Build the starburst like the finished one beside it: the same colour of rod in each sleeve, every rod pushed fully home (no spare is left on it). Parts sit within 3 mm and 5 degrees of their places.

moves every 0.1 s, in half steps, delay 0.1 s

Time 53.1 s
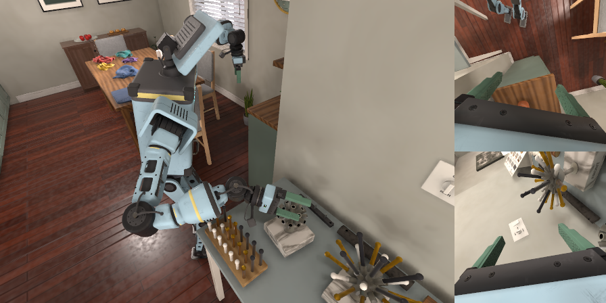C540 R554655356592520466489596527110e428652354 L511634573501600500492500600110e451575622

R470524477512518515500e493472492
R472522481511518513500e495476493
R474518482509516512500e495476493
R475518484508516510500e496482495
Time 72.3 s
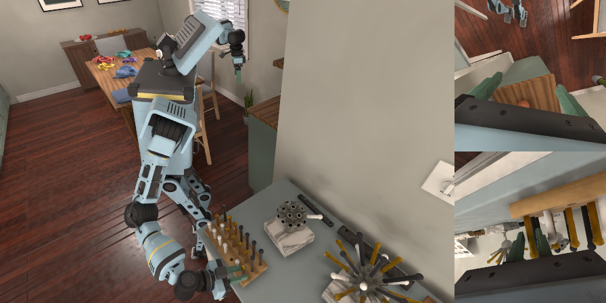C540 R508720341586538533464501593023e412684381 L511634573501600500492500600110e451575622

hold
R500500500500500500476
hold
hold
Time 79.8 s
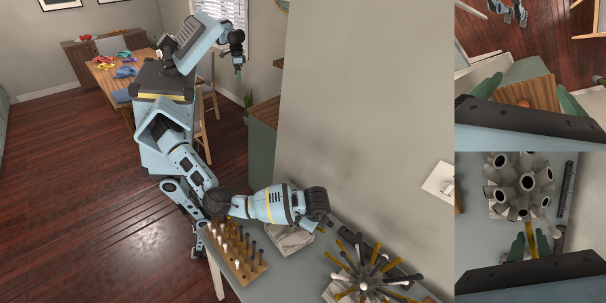C540 R570696369514597521564475572023e489658373 L511634573501600500492500600110e451575622

R485452488495500498500
R474460486491500493500
R453476481487500488500
R434490477484498485500
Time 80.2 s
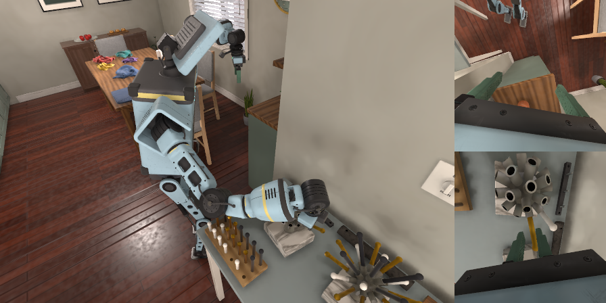C540 R567688367517597518563476573023e485657370 L511634573501600500492500600110e451575622

R429500479484498485500e395494445
R434504484486498486500e403490457
R438504487487496488500e415510478
R435510486485496488500e421542499
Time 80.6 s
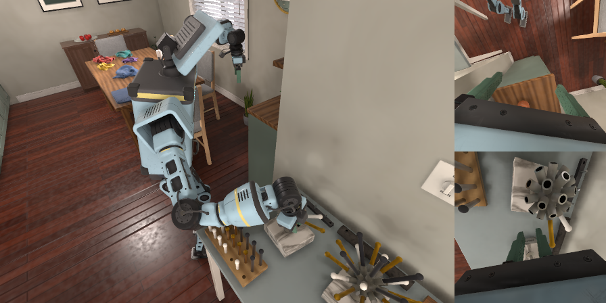C540 R553686363528596506560478577023e464657359 L511634573501600500492500600110e451575622

R429514481483496487500e420566519
R421514478482496485500e412568528
R413518472479494482500e395560532
R404528471476490481500
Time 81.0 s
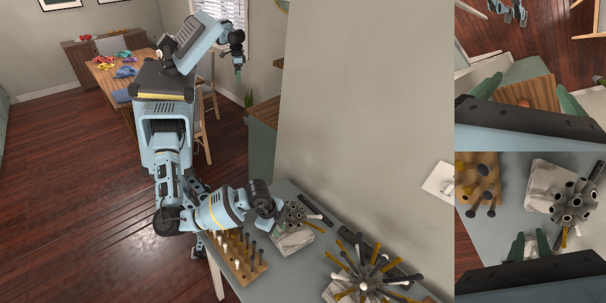C540 R538688360539592496554481582023e446668362 L511634573501600500492500600110e450575622

R402532470474488482500
R406536471474486482500e367534566
R409548474476482481500e365518573
R415554478479478482500e377506577
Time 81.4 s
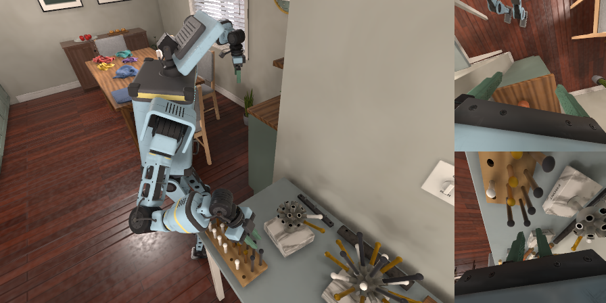C540 R517695353553583484544490589023e417679373 L511634573501600500492500600110e451575622

R422564484482476485500
R433566491484476487500
R447566496490478491500
R466554500495482493500
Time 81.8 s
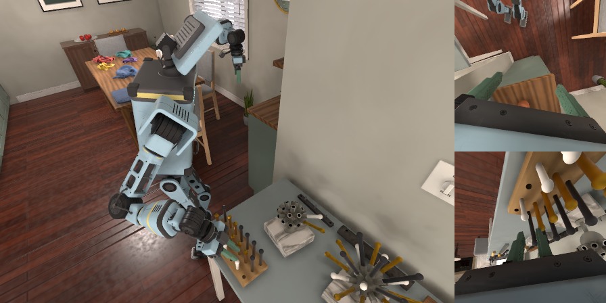C540 R500708350565574483526499597023e394679390 L511634573501600500492500600110e451575622

R483540500498488494500
R496526501499492496500
hold
hold
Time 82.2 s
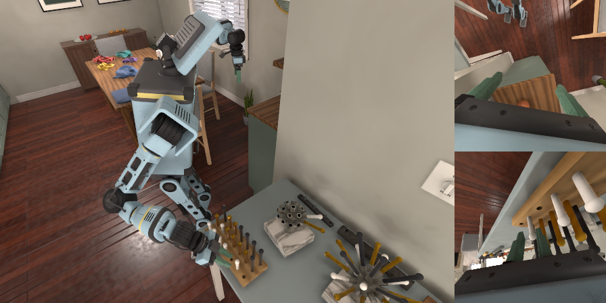C540 R495717350570570489516500599023e389677393 L511634573501600500492500600110e451575622

R500500500
hold
hold
R513512500
R525524497498500501500
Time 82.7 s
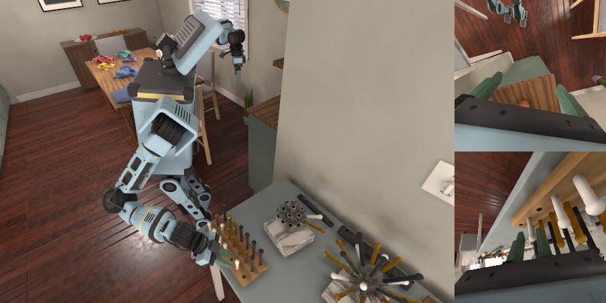C540 R495718350570570489516500599023e389677393 L511634573501600500492500600110e451575622

R532528495
R530528495
R520522497
R512514498
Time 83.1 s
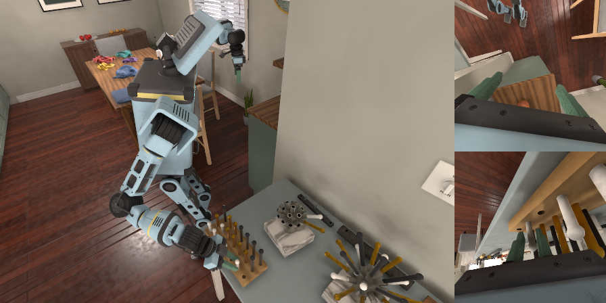C540 R502724349570571488515501599023e395682392 L511634573501600500492500600110e451575622

R506506500
hold
hold
R500500500500500500476
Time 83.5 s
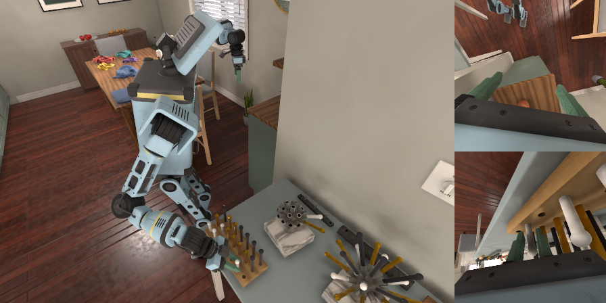C540 R503725349570571488516501599023e396682391 L511634573501600500492500600110e451575622

hold
hold
hold
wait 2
R500482500
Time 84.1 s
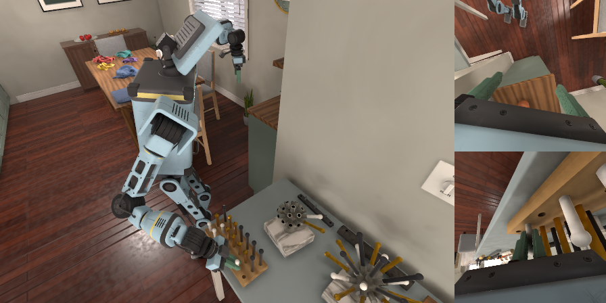C540 R503725349570571488516501599010e396682391 L511634573501600500492500600110e451575622

R500462500
R500452500
R500446500
R502434499
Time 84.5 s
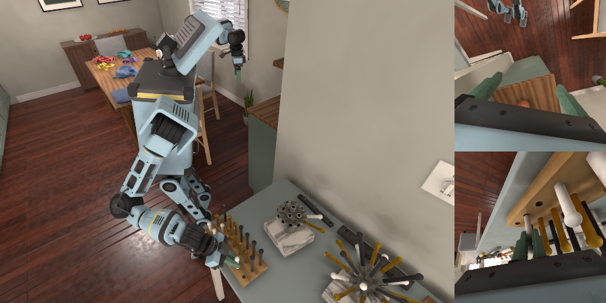C540 R503718349570571488516501599010e395680390 L511634573501600500492500600110e451575622

R504420500
R511408502
R518400504504500500500
R534402505510502498500
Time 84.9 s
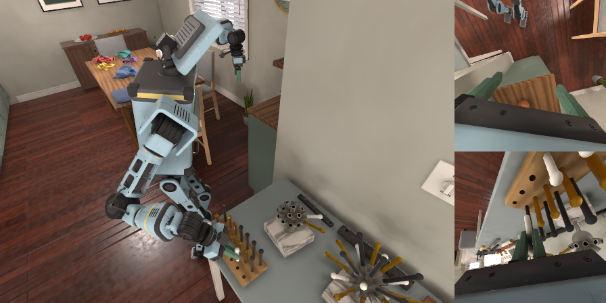C540 R504701349570571488516501599010e395676384 L511634573501600500492500600110e451575622

R548412508514504497500
R567430514520506497500
R579452518527508499500
R594472523533506498500
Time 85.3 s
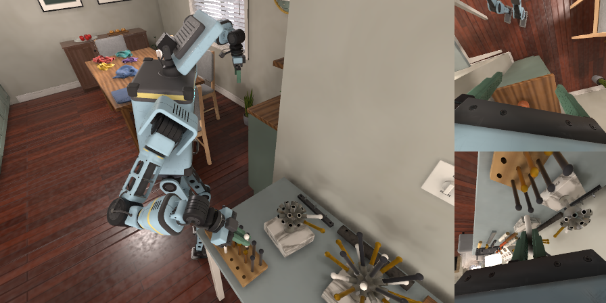C540 R514682351570571493519491598010e405671372 L511634573501600500492500600110e451575622

R601488527533502498500
R605494530532498501500
R604498534531494503500
R601498537528490507500
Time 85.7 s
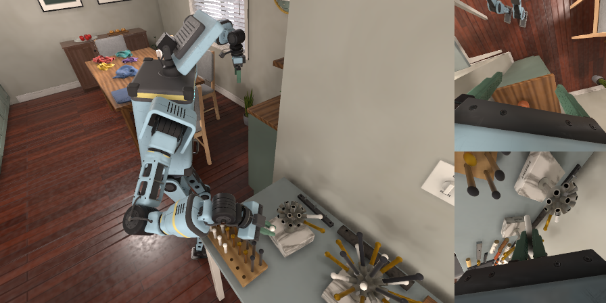C540 R539678358570571512521464591010e431664360 L511634573501600500492500600110e451575622

R597498539526484512500
R577496529517484513500
R554496520510486509500
R544498520507486508500
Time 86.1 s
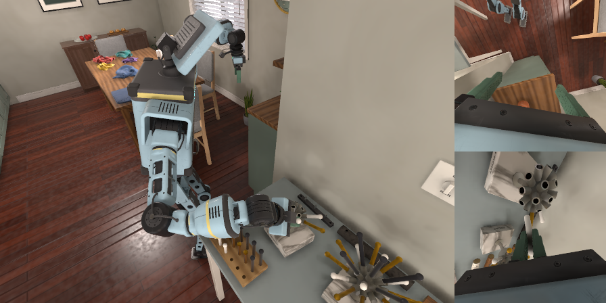C540 R556678364562573529516452586010e446654354 L511634573501600500492500600110e451575622

R536502517506488511500e556462496
R531504514504488511500e555482505
R523506515503488509500e547504512
R512508515501490508500
